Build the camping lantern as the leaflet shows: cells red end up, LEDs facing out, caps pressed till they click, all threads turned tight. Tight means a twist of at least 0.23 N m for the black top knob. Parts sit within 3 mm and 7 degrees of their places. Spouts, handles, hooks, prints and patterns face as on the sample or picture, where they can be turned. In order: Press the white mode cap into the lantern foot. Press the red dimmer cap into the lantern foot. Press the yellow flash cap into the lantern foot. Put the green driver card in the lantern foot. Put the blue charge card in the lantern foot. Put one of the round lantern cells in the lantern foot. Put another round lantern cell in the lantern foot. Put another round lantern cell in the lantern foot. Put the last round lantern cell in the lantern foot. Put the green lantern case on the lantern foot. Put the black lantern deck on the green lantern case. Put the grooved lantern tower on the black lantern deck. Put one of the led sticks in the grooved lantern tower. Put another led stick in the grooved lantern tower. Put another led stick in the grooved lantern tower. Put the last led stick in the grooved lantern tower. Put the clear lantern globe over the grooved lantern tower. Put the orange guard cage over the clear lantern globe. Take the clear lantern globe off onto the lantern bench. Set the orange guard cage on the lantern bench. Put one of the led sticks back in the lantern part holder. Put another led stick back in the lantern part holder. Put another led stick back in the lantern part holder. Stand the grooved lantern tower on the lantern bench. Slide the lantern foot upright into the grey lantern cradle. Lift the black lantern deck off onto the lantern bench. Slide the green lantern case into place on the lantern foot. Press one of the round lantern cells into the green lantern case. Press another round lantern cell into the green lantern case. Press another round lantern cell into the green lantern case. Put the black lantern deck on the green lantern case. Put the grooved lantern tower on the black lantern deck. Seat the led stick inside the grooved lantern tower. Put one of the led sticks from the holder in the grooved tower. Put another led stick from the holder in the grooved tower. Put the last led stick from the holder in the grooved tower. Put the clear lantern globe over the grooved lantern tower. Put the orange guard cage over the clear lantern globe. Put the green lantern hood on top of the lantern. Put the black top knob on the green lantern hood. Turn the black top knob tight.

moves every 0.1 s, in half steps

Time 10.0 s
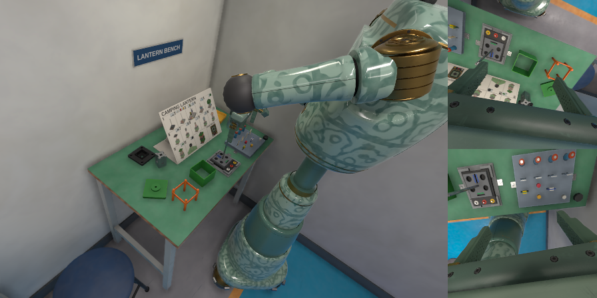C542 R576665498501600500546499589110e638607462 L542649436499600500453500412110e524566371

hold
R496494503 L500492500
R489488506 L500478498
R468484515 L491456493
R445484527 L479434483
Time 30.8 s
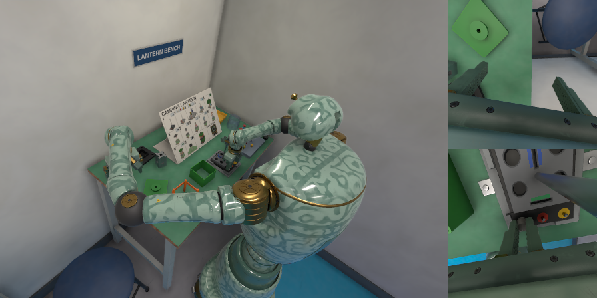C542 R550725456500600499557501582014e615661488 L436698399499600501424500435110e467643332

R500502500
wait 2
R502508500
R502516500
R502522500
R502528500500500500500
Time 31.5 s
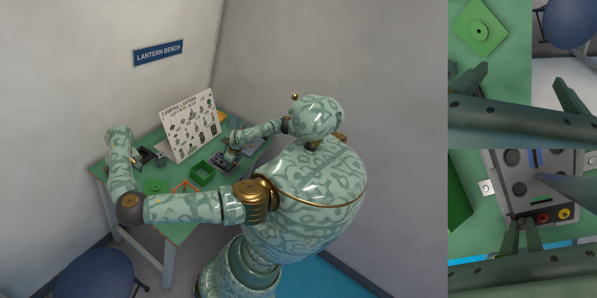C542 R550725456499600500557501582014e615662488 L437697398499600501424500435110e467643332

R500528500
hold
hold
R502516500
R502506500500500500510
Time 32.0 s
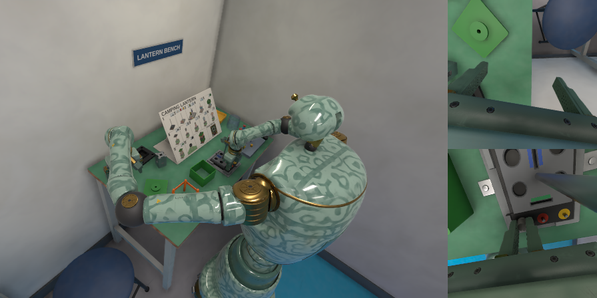C542 R550725456499600500557500582014e615662488 L437698398499600501424500435110e467643332

R500504500500500500508
hold
R502498498
hold
hold
hold
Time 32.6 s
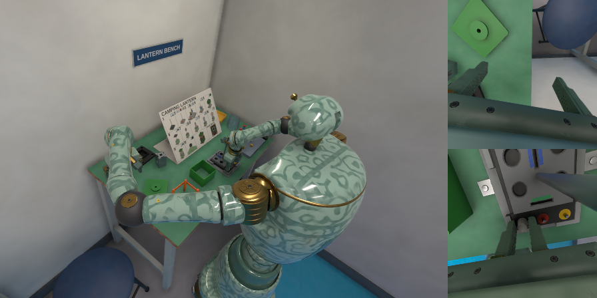C542 R550725456499600500557500582022e615662488 L436697399499600501424500435110e467643332

R500486500
R502474500
R510470500
R523470505500502500504
R542472520500504500500
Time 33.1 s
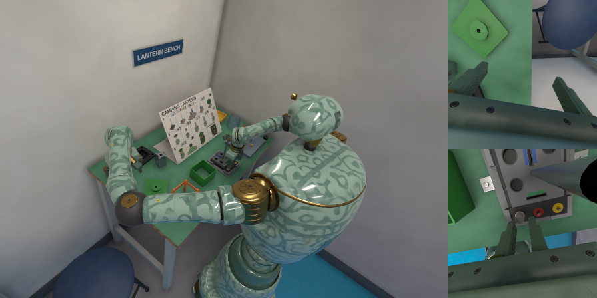C542 R552719456499600500557500582022e617658490 L436698399499600501424500435110e467643332

R555474540500506500500
R551478567500510498500e572484519
R538484587500512498500
R531492596500512498500
R531494598500510500500
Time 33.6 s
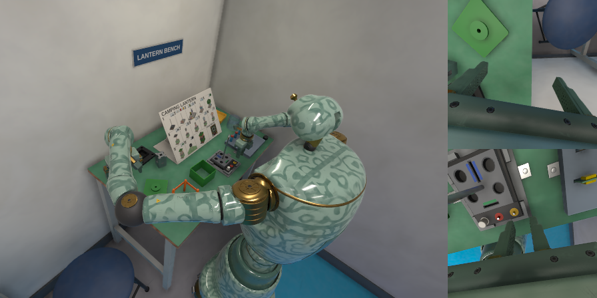C542 R564714475500600500564500577026e634653494 L436698399499600501424500435110e467643332

R531496598500512500500
R533500596502512500500
R533502596502512500500
R533504596502512500500
R534506590502512500500
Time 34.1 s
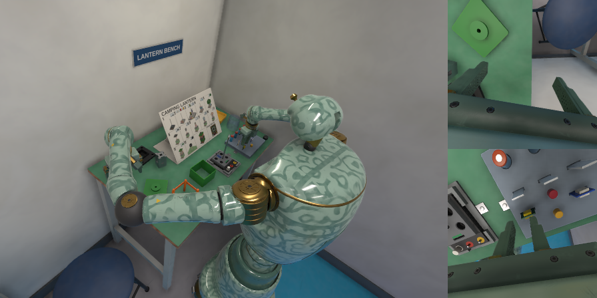C542 R574714502500600500572500569026e645650494 L436697399499600501424500435110e467643332

R531512580502510500500
R521518555502506500500
R513522530
R506518511500502500500
R500510502
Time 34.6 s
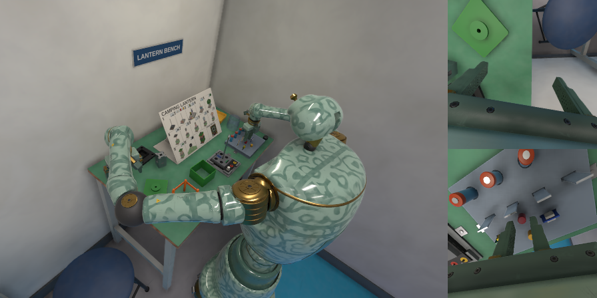C542 R579719515500600500576500565026e647651494 L436698399499600501424500435110e467643332

hold
R500502498
hold
hold
R500508498
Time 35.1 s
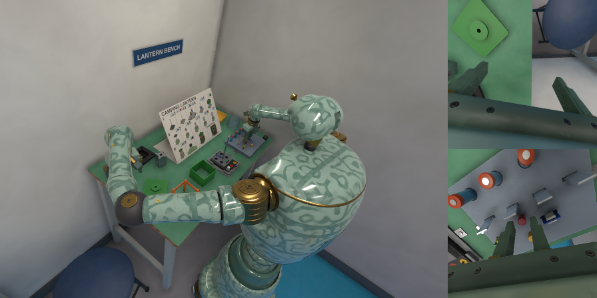C542 R579720515500600500576500565026e647652494 L436697399499600501424500435110e467643332

R502516500
R502520500502500500500
R500518500
R500510498
hold
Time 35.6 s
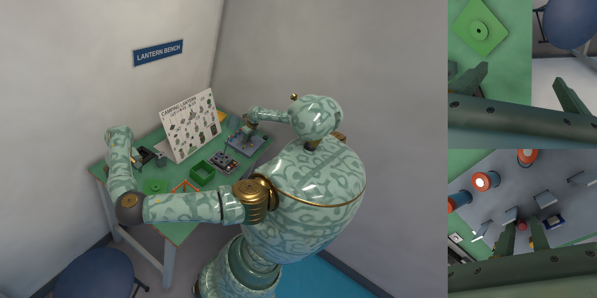C542 R579724515500600501576499565026e646654493 L437697399499600501424500435110e467643332

hold
R502500500500500502474
hold
R500498500500500500500
R500498500
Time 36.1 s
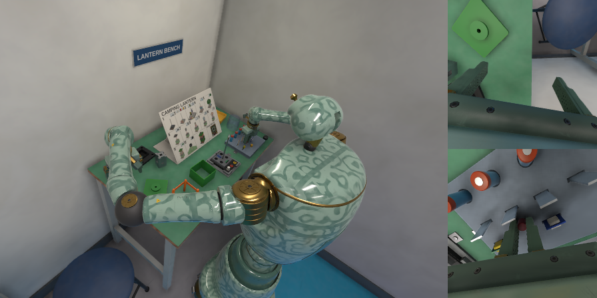C542 R579724515500600501576499565014e647654493 L437697399499600501424500435110e467643332

hold
hold
R502486500
R502472498
R505464493
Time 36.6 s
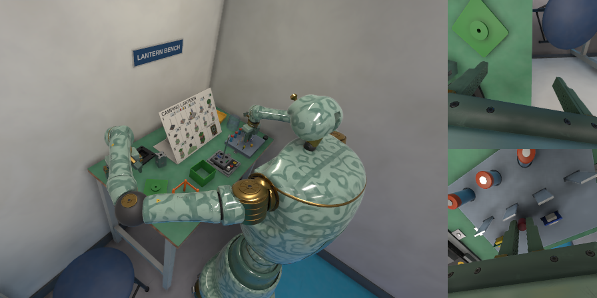C542 R579720515500600501576499565014e648653493 L436698399499600501424500435110e467643332

R510466486500498500500
R513474464500496500500
R511482438500494500500
R486488419500490500500
R458492409498486498500
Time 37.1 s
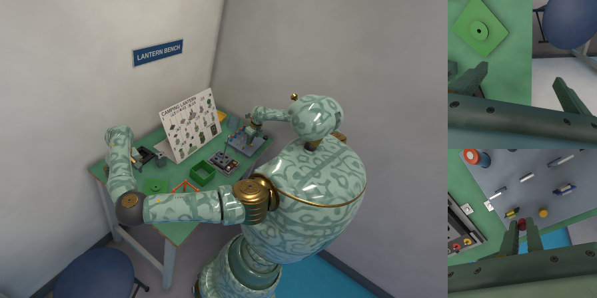C542 R578715500499600502572499570014e651650494 L437697399499600501424500435110e467643332

R443494408500486498500
R441496408500486500500
R443500406500486502500
R445504405500486500500
R447508409500486500500
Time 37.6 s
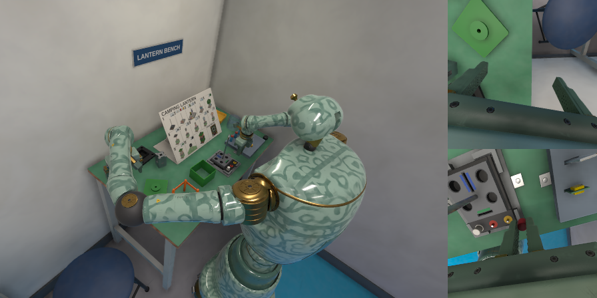C542 R562715475500600502562498578014e634653494 L437697399499600501424500435110e467643332

R452512414500486500500
R466518436498490502500
R480524461498494502500
R491520483
R499514496
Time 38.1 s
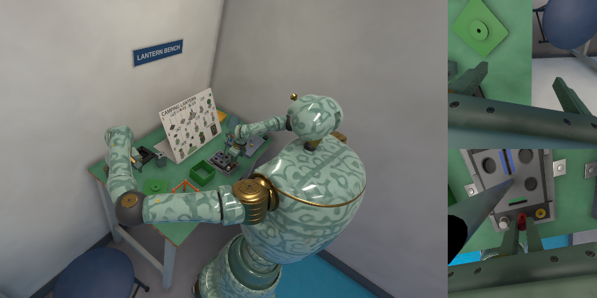C542 R555720463499600502557499582014e622658491 L436697399499600501424500435110e467643332

hold
hold
hold
R500506498
R500514500
R500516500
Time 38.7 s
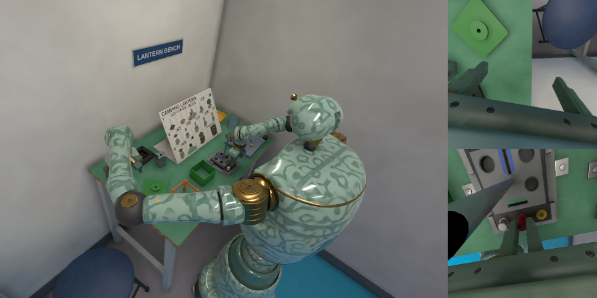C542 R555722463499600502557499582014e622659491 L436698399499600501424500435110e467643332

R500514500
hold
hold
R500500500
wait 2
R500506498
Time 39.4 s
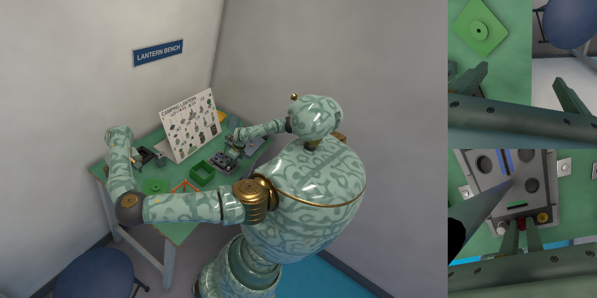C542 R555725463499600502557499582014e622661490 L436697399499600501424500435110e467643332

R500514498
R502520500
R502526500
R502526500
hold
hold
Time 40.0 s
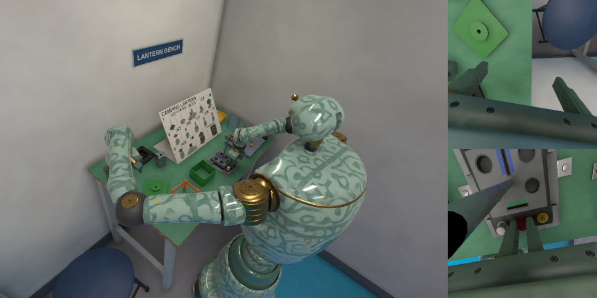C542 R555725463499600502556499583014e622661490 L437697398499600501424500435110e467643332

R502514500
R502506500500500500510
R502502498500500500508
hold
hold
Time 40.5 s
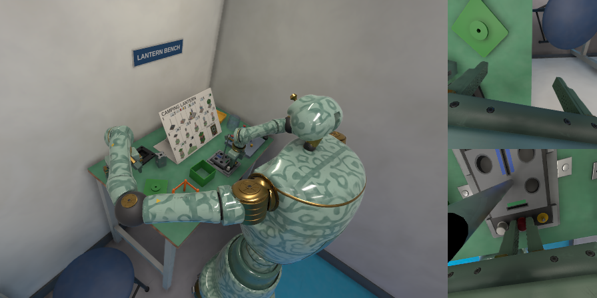C542 R555725463499600502557499582014e622661490 L436698399499600501424500435110e467643332

hold
R500502500
hold
hold
hold
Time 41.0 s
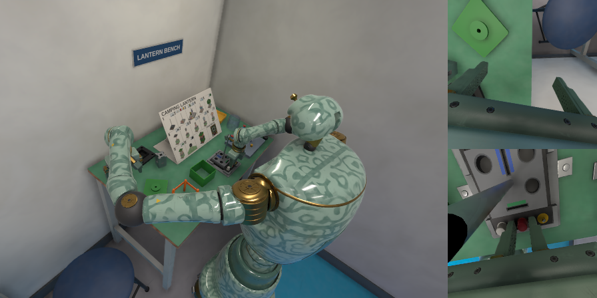C542 R555725463499600502556499583022e622661490 L436697399499600501424500435110e467643332

R502488500
R502476500
R505466509500502500500
R516462522500504500504
R531464544500508500500
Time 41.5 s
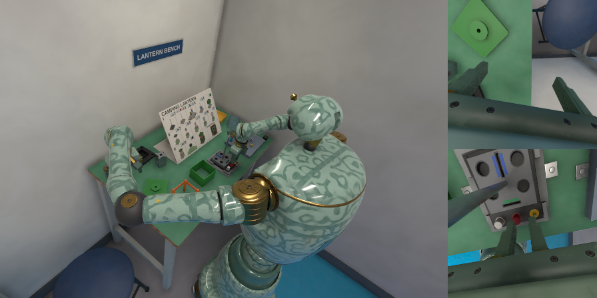C542 R557718466498600502558499581026e624657492 L436698399499600501424500435110e467643332

R544474564498510498500
R554482575498512498500
R557488578500512498500e574488505
R557494580500514500500
R555498581500514500500
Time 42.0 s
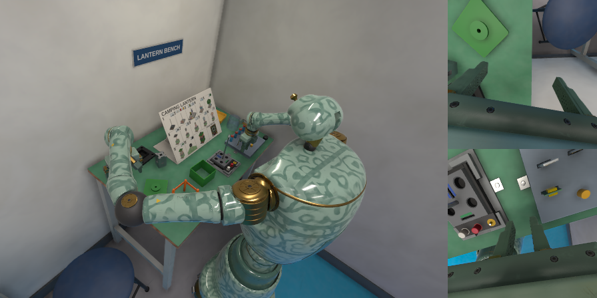C542 R572714487499600501568500574026e643652494 L436697399499600501424500435110e467643332

R555500583500514498500
R555504581500512498500
R552508577500512500500
R547512568500512500500
R531518546
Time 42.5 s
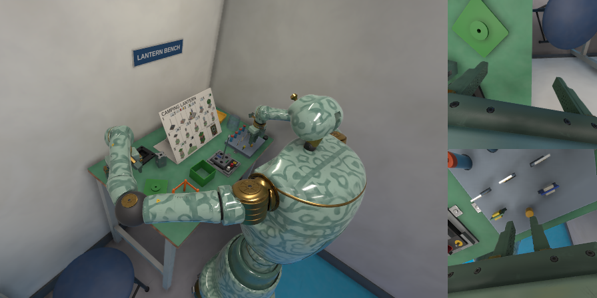C542 R586716508500600500575500566026e656649493 L437697399499600501424500435110e467643332

R516522522502504500500
R505518509
R502512502
hold
hold
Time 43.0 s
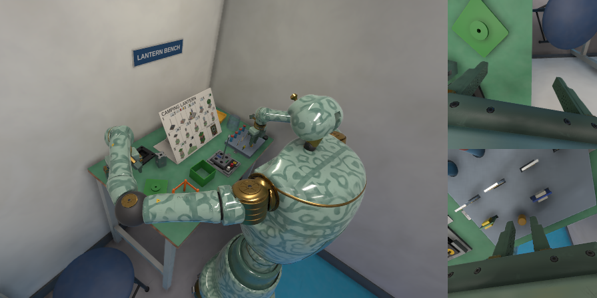C542 R588720510500600501576499565026e657650492 L437697399499600501424500435110e467643332

hold
R500508500
R500516500
R502520498
R502518500
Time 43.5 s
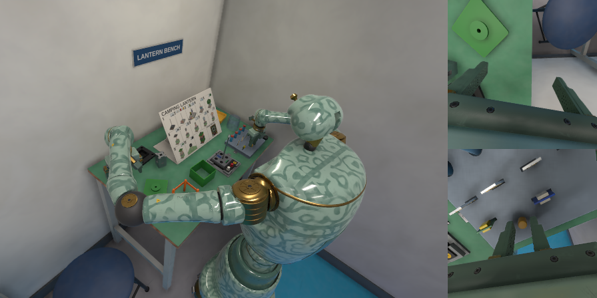C542 R588723509500600501576499565026e656652492 L436698399499600501424500435110e467643332

R500510500498500500500
R500502498
hold
R502500500500500500474
hold
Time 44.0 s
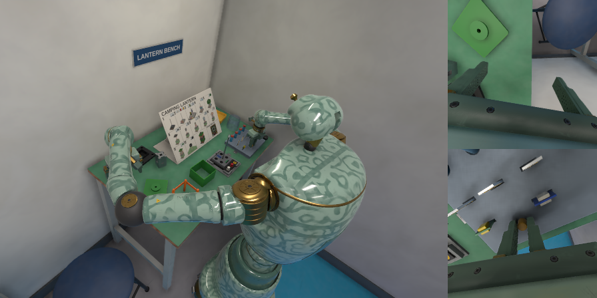C542 R588724509500600500576500565014e656652492 L436697399499600501424500435110e467643332

hold
hold
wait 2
R497486496
R495472491500498500500
R479464469500494500500
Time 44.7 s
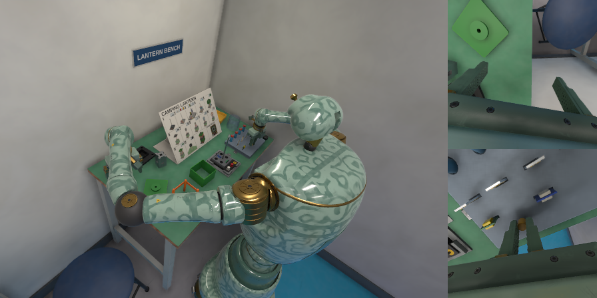C542 R587721509500600500576500565014e656651492 L436698399499600501424500435110e467643332

R463464443500488500500
R450472423500484500500
R442482416500484500500
R440492412500484500500
R440498410498484500500
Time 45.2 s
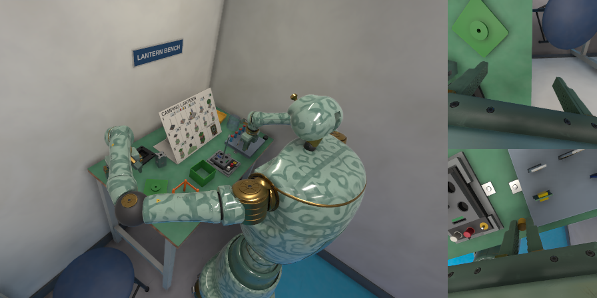C542 R573715489500600501566500575014e645652494 L436698399499600501424500435110e467643332

R442504412498484500500
R447510419500484500500
R461518441500488500500
R476522465498494500500
R489520483498496502500
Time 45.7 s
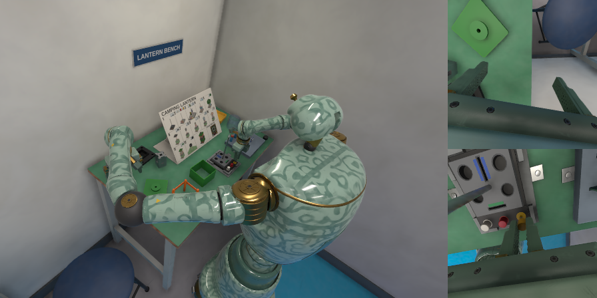C542 R560720470500600500557500582014e629657493 L436698399499600501424500435110e467643332

R499514494
R502506500
hold
hold
hold
R500506500500502500500
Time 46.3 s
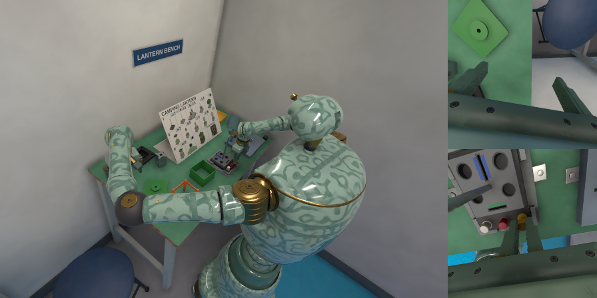C542 R560721470499600500556501583014e629658492 L436698399499600501424500435110e467643332

R500512500
R500516498
R500516498
hold
R502502500
hold
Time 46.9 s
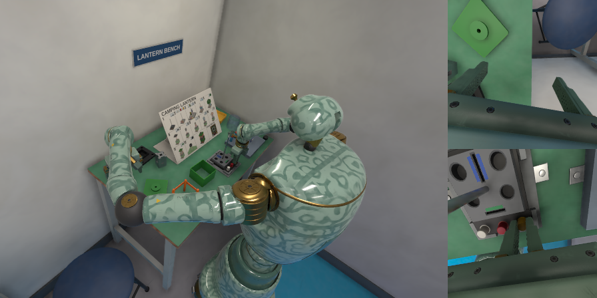C542 R560725470499600500557501582014e629660491 L436698399499600501424500435110e467643332

hold
R500508500
R500516500
R500522500
R502528500500500498500
R502530500
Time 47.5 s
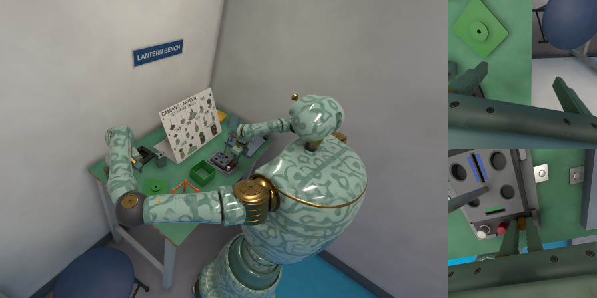C542 R560725470499600500557500582014e629660491 L437697398499600501424500435110e467643332

hold
hold
R500516500
R500504500500500500510
R500502500500500500509
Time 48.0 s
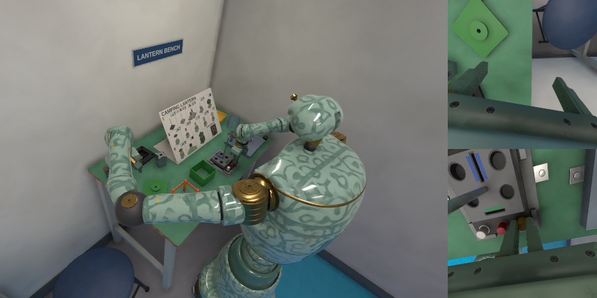C542 R560725470500600500557500582014e628660491 L436698399499600501424500435110e467643332

hold
hold
hold
hold
hold
hold
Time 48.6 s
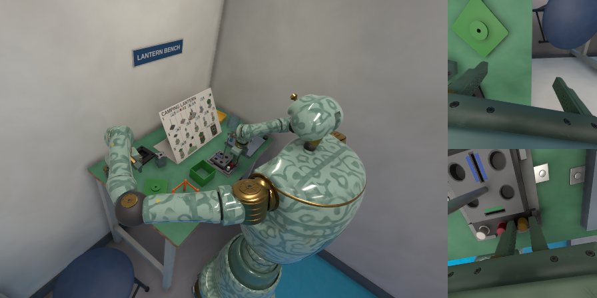C542 R560725470500600500557500582023e628660491 L436697399499600501424500435110e467643332

R502486500
R502472502
R504458510503490504500
R507452517503476506500
R513458530504458510500
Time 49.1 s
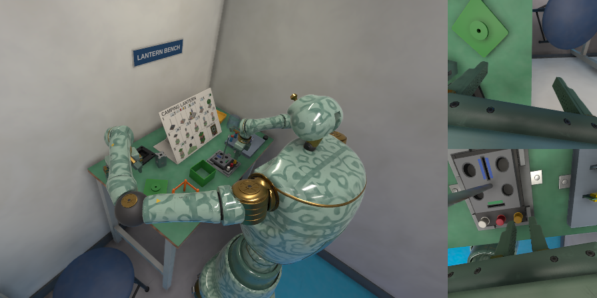C542 R561716473497600502546500589023e631656493 L436697399499600501424500435110e467643332

R516470540504444514500
R519480544505438517500
R519486544503436518500
R519490542501436518500
R517494542499436518500
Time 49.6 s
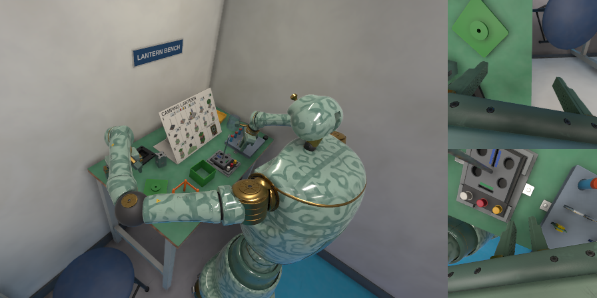C542 R566711485481598498489500599023e647654493 L436697399499600501424500435110e467643332

R519496542497436519500
R520498539495436517500
R520500539492436515500
R520502539492436515500
R520506537490438514500
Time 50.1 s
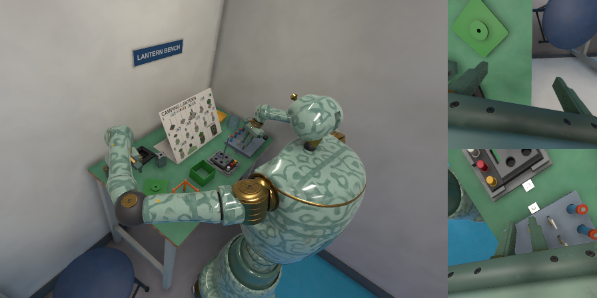C542 R572711496474594477435500576023e656654491 L436697399499600501424500435110e467643332

R519510531490444512500
R514516522491460509500
R508520513495478505500
R505518503498490502500
R502512502
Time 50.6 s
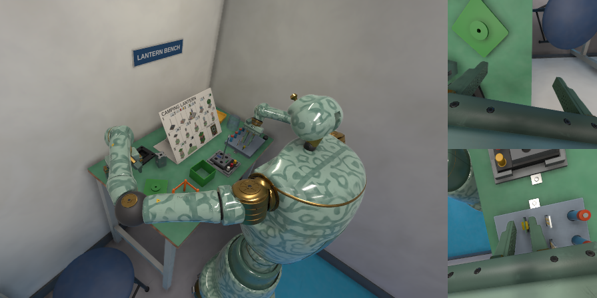C542 R575716500476591465417500556023e654657491 L436697399499600501424500435110e467643332

R502506500502500500500
hold
hold
hold
R500506500
R500514500
